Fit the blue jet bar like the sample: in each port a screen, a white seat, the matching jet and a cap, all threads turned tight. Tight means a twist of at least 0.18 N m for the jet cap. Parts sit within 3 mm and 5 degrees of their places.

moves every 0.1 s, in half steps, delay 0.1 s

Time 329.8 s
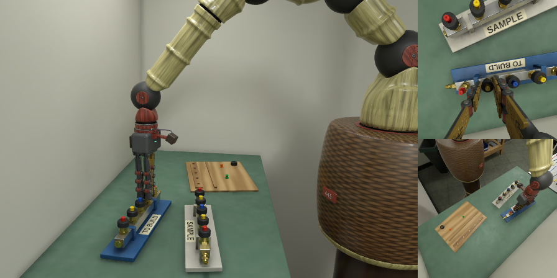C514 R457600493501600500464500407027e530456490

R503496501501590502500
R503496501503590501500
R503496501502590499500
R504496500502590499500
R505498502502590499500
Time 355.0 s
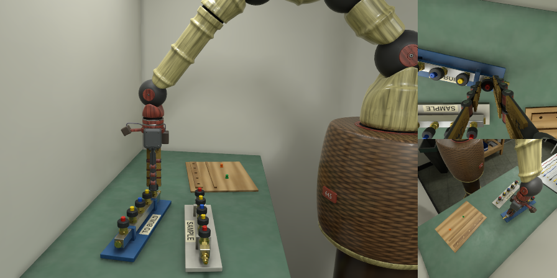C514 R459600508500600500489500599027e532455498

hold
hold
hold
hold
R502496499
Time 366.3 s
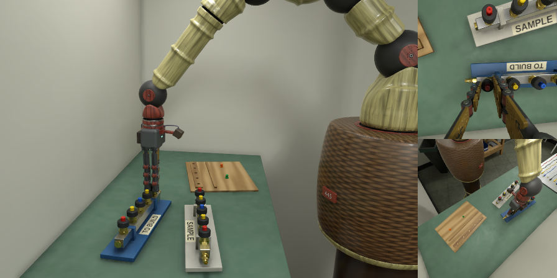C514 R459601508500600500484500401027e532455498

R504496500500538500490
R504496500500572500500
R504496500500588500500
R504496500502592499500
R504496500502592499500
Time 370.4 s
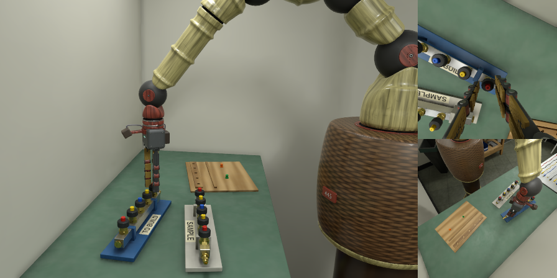C514 R459601508500600500463500593037e532455498

R502454499500502500533
R504430498
R506412500
R514406498
R524410497
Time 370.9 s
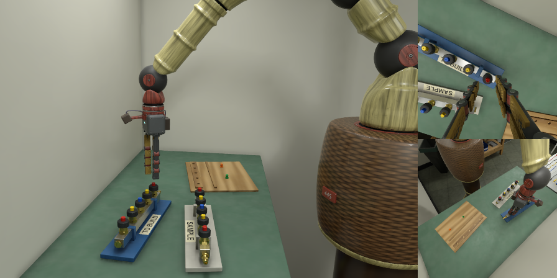C514 R459587508500600500464500593043e536446498

R535424495
R538440493
R535460495
R526472496
R514484497
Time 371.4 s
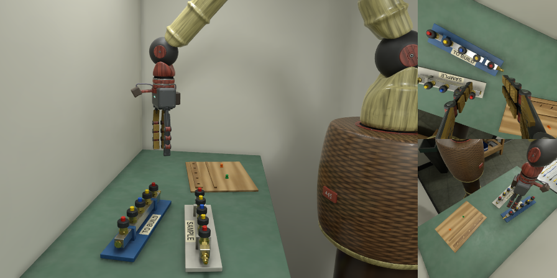C514 R467570507499600500464500593070e547431496

R506492498
hold
hold
hold
hold
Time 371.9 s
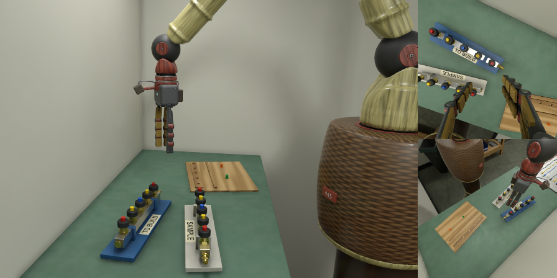C514 R469568507500600500464500593070e548430496

hold
hold
hold
hold
hold
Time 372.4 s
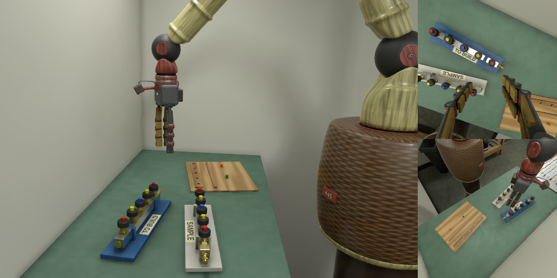C514 R469568507500600500464500593070e548430496

hold
hold
hold
hold
hold
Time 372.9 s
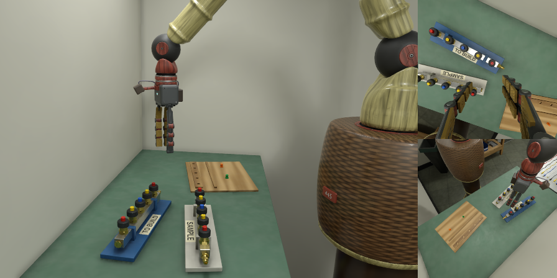C514 R469568507500600500463500593070e548430496

done
